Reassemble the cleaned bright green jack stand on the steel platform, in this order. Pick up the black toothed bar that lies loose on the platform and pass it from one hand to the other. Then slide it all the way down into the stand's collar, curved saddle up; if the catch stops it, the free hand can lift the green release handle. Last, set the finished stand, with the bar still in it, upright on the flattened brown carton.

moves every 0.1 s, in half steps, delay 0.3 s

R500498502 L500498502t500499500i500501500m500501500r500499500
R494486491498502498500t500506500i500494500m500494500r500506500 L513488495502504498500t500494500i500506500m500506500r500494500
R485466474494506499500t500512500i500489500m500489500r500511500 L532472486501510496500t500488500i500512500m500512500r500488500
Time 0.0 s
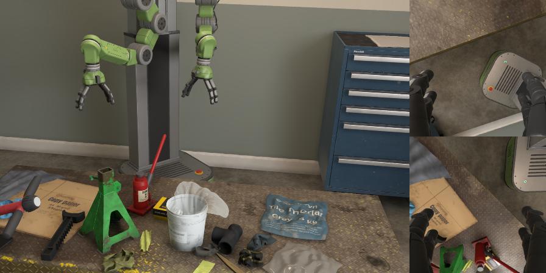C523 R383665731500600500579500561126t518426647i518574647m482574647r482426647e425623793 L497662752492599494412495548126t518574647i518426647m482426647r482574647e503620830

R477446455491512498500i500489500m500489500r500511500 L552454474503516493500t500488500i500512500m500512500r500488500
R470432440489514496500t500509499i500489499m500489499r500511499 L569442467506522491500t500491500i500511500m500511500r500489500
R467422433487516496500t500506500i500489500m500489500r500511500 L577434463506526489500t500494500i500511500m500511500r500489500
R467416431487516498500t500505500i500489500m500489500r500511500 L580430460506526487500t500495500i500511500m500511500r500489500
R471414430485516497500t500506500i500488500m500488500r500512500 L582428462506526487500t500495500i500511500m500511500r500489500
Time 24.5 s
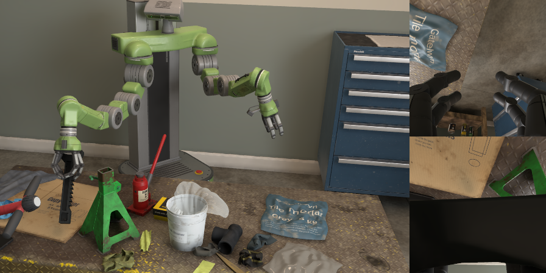C523 R377701627499591460600500499026t519481645i518523647m482500637r482491643e400675720 L579685714534594506483500599052t518534647i518466647m482466647r482534647e532653778

R501456504e500462498 L499464504e500466498
R501458506t500524489i501460477m500487493r500523485e500462498 L499466506e500468498
R501454506e500460498 L499464506e500464498
R501452504e500460498 L501464504e500464498
R501456504e500462498 L501466504e500466498
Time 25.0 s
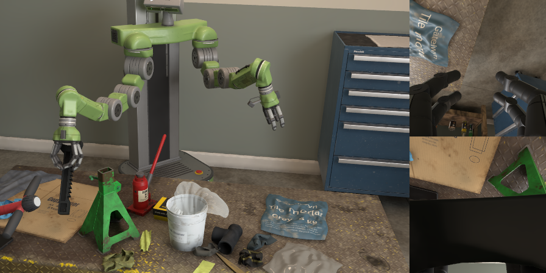C523 R377691627499591460600500499026t519481645i518523647m482500637r482491643e400665720 L579676714534594506483500599052t518534647i518466647m482466647r482534647e532644778

R501456504e500462498 L501464504e500464498
R501454506e500462498 L499464504e500464498
R501454506e500462498 L499464506e500466498
R501458506e500462498 L499466506e500468498
R501458504e500462498 L501466506e500466498
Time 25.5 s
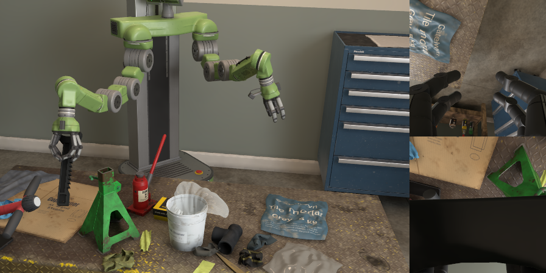C523 R377682627499592460600500499026t519480646i518522646m482500637r482491643e400656720 L579666714534594506483500599052t518534647i518466647m482466647r482534647e532635778

R501462504i501460476e500466498 L501472504e498470500
R501468506i501460476e502470500 L501478504e498476500
Ri501460476
Ri501460476
Ri501460476
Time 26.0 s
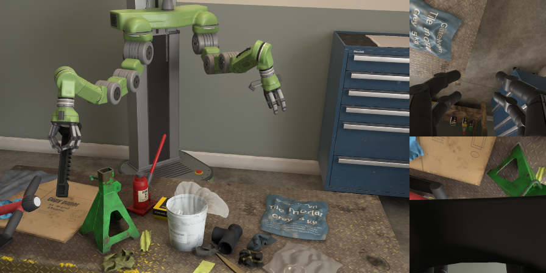C523 R377673627499591460600500499026t519480646i518522646m482500637r482491643e400647720 L579658714534594506483500599052t518534647i518466647m482466647r482534647e532626778

Ri502460476
Rt499524489i502460476
Ri502460476
R505498513498504500500i502460476
R508512523496510501500i502460476
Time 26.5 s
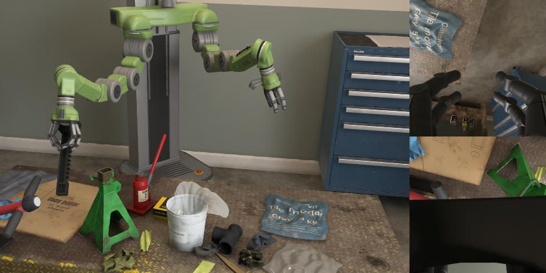C523 R377672627499592460600500499026t519480646i518522646m482500637r482491643e400646720 L579657714534594506483500599052t518534647i518466647m482466647r482534647e532625778

R514526532496516501500i502460476
R518534539494518501500i502460476
R519548547494522501500i502460476
R518556552494526501500i502460476
R510562553492528501500i502460476
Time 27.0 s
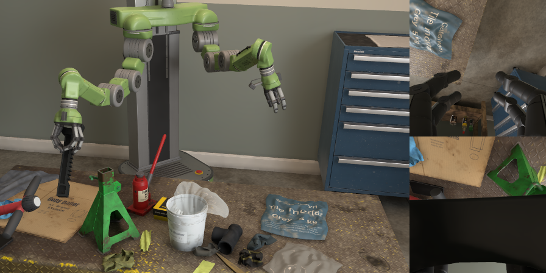C523 R379677631496591458600501492026t519480646i518522646m482500637r482491643e402653724 L579657714534594506483500599052t518534647i518466647m482466647r482534647e532625778

R497564549492530501500i502460476
R487564547493530503500i502460476
R480562544493528503500i502460476
R481562538494524501500i502460476
R483556530494518501500i502460476
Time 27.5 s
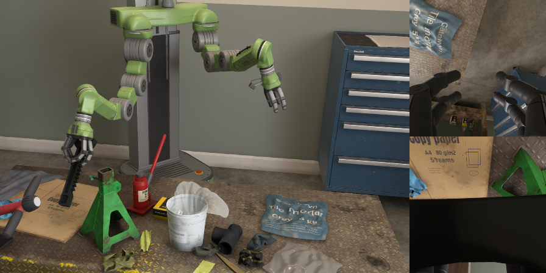C523 R381695643484588454595500467026t519480646i518522646m482500637r482491643e410674739 L579657714534594506483500599052t518534647i518466647m482466647r482534647e532624778

R492548520496512501500i502460476
R498536511i502460476
R506526511i502460476
R510518519i502460476
R513518524i502460476
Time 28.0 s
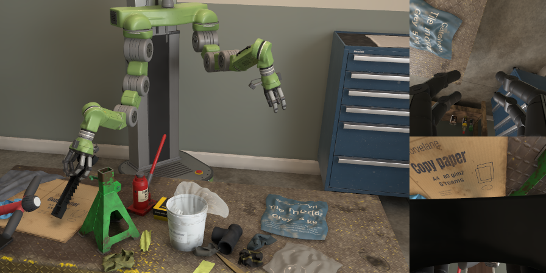C523 R376714651473585454586500449026t519480646i518522646m482500637r482491643e413686751 L579657714534594506483500599052t518534647i518466647m482466647r482534647e532624778

R515524528i502460476
R517530527i502460476
R515530524i502460476
R512532520i502460476
R512536520i502460476
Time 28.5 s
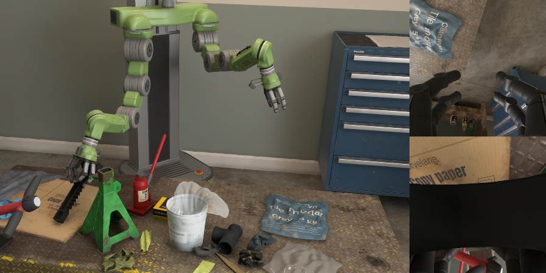C523 R378723656473585454586500449026t518480646i518522646m482500637r482491643e415690757 L579657714534594506483500599052t518534647i518466647m482466647r482534647e532624778

R509536517t500524489i502460476
R509534515i502460476
R507532513i502460476
R506532511i502460476
R504524509i502460476
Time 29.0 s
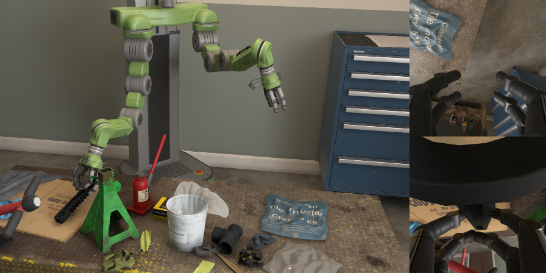C523 R382734661473584454586500449026t518480646i518522646m482500637r482491643e417694764 L579657714534594506483500599052t518534647i518466647m482466647r482534647e532624778

R503516507i502460476
R501504504i502460476
R501496504i502460476
Ri502460476
R501492504502500500500i502460476
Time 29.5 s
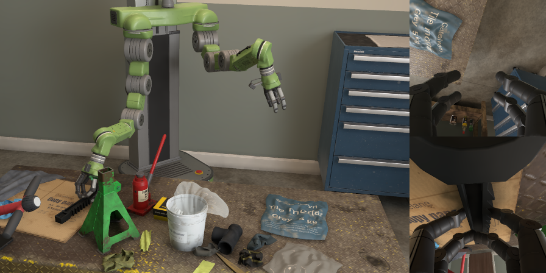C523 R383744663473584454586500449026t519480646i518522646m482500637r482491643e418695767 L579657714534594506483500599052t518534647i518466647m482466647r482534647e532624778

Ri502460476
R502496502500500500500t499521491i502465481m500489494r500520488
Rt500509497i501484494m500495498r500509496
R500496502t500499500i500501500m500500501r500499500
Rm500501500
Rt500499500i500502500m500502500r500499500
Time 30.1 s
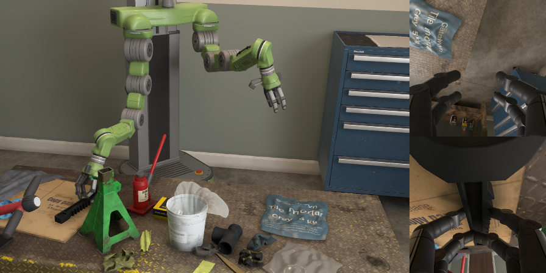C523 R383744663473584454586500449026t519479646i518521646m482500637r482491643e418695767 L579657714534594506483500599052t518534647i518466647m482466647r482534647e532624778

Rt500499499i500502500m500503500r500499499
Rt500496500i500504500m500506502r500496500
Rt500490500i500510500m500520506r500485502
Rt500492500m500523507r500484503
Rt500496500i500505500m500521506r500486503
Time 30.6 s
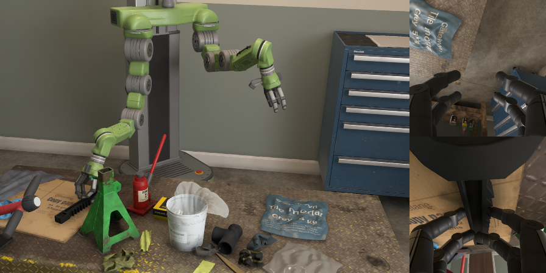C523 R383744663473584454586500449032t519476646i518525646m482503638r482488643e418695767 L579657714534594506483500599052t518534647i518466647m482466647r482534647e532624778

Ri500499500m500513503r500492501
Rm500507502r500496501
R500498502i500498500
R500500500506500497500r500498500
R500502498511498494500m500501500r500499500
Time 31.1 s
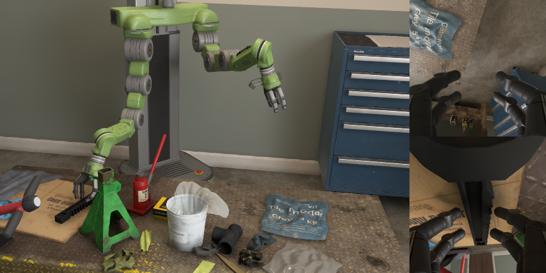C523 R383744663473585454586500449048t519469646i518533646m482527645r482472646e418695767 L579657714534594506483500599052t518534647i518466647m482466647r482534647e532624778

R500500498515498491500m500501500
R502502498517498491500
R501502496517498491500
R499502496517498491500
R500500498515498491500
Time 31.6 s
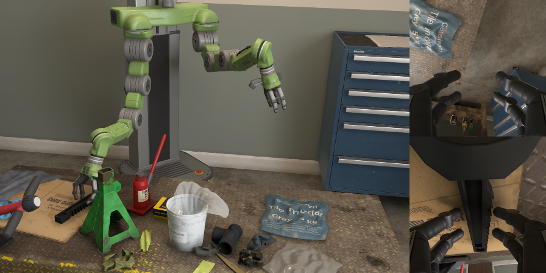C523 R383745662478589461586500450046t519469646i518531646m482530646r482469646e417694762 L579657714534594506483500599052t518534647i518466647m482466647r482534647e532624778

R500498500511498494500
R500498500506500497500
hold
hold
R500502500t500501500i500499500m500499500r500501500
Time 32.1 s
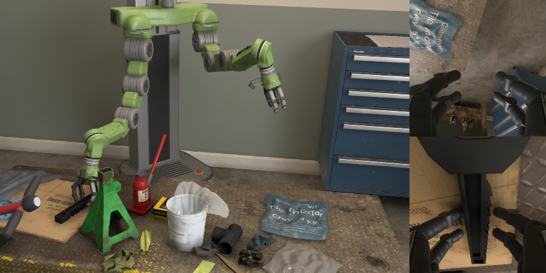C523 R383746662484595473587501451046t519469646i518531646m482531646r482469646e413689753 L579657714534594506483500599052t518534647i518466647m482466647r482534647e532624778

R502506500t500507500i500493500m500493500r500507500
R502504500498502498500t500511500i500489500m500488500r500512500
Rt500511500i500488500m500488500r500512500
R500500502500500500500t500498500i500488500m500489500r500499500
Rt500506498i500495498m500493497r500508497
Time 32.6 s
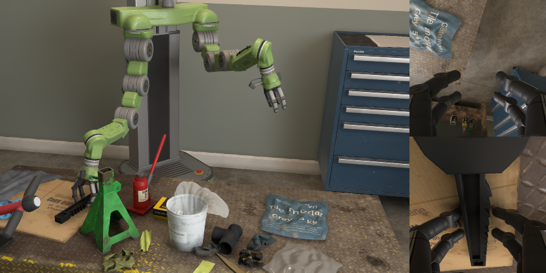C523 R383747661485595473587500451040t519472646i518528646m482528646r482472646e413689753 L579657714534594506483500599052t518534647i518466647m482466647r482534647e532624778

Rt500517493i500481491m500477490r500525490
Rt500530487i500469483m500466481r500541480
Rt500530486i500466481m500463479r500542478
Rt500529487i500467482
Rr500540479
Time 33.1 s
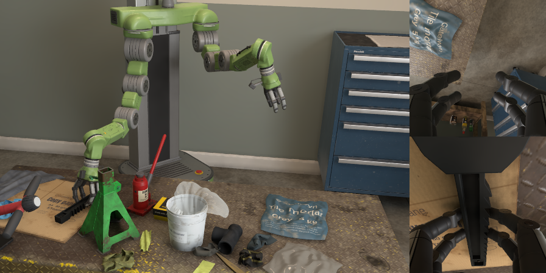C523 R383748661485595473587500451027t519475646i518519645m482520646r482476646e413689753 L579657714534594506483500599052t518534647i518466647m482466647r482534647e532624778

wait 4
R502494500
R502478500
R502458502
R503428507
R509408515
R514394522
R515396524
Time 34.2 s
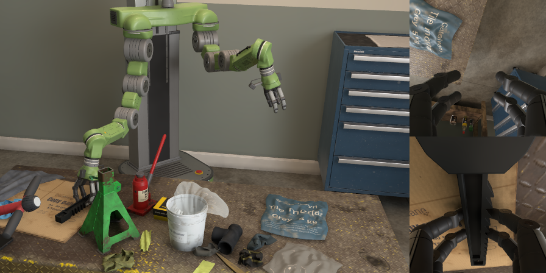C523 R383746662485595474587500451026t519477645i518519645m482520646r482477646e413689753 L579657713534594506483499599052t518534647i518466647m482466647r482534647e532624778

R512416518
R509438515
R505460507
hold
R500486500
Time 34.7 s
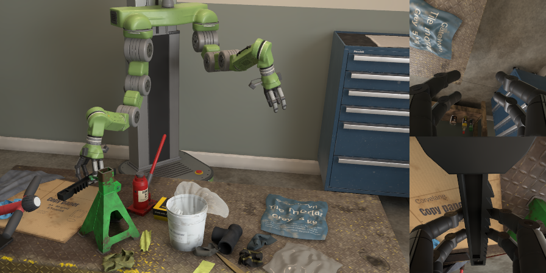C523 R386724667485595473587500451026t519477645i518519645m482520646r482477646e415687755 L579657714534594506483500599052t518534647i518466647m482466647r482534647e532624778

hold
R503486504498498502500
R513472506501490506500
R528456507504482509500
R540438509505472515500
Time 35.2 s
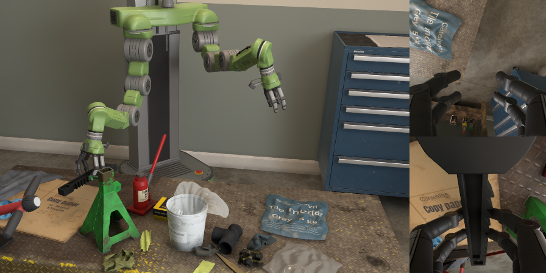C523 R387720668485595474587500451026t519477645i518519645m482520646r482477646e415686755 L579657714534594506483500599052t518534647i518466647m482466647r482534647e532624778

R551430513508464521500
R558422514508458523500
R564418514508456523500
R564418516511456524500
R564424516511456526500
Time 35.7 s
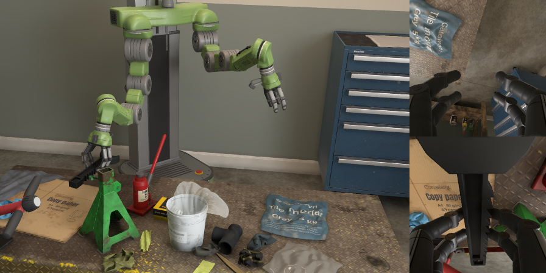C523 R395710670480594474594512470026t519478645i518519645m482520646r482477646e418684755 L579657714534594506483500599052t518534647i518466647m482466647r482534647e532624778

R564428514511454526500
R564428514511454524500t499526488i500465481m500462479
R564432516511456524500
R564438516511456526500
R562444517511456528500
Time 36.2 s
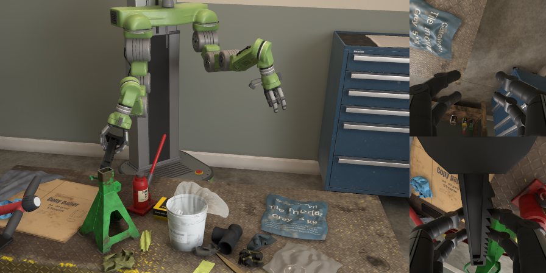C523 R412691673469591472593535512026t519478645i518520645m482521646r482478646e427675756 L579657714534594506483500599052t518534647i518466647m482466647r482534647e532624778

R562448517509456529500
R565454518509456527500
R565458518509458527500
R562466517509458529500
R562472517509458529500
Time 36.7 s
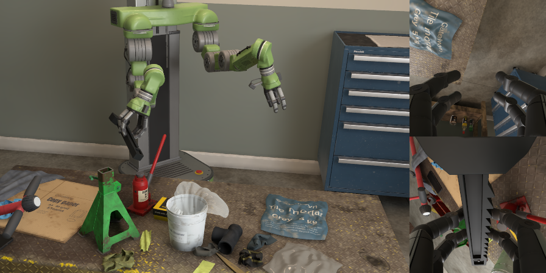C523 R428676677460585466568553551026t518478645i518520645m482521646r482478646e434666760 L579657714534594506483500599052t518534647i518466647m482466647r482534647e532624778

R563478519509460529500
R562480517510460531500 L494498503498502500500
R562488517510460531500 L474496493498506500500
R563494519508460531500 L448494481500510500500
R563500519506460531500 L423492472500514500500
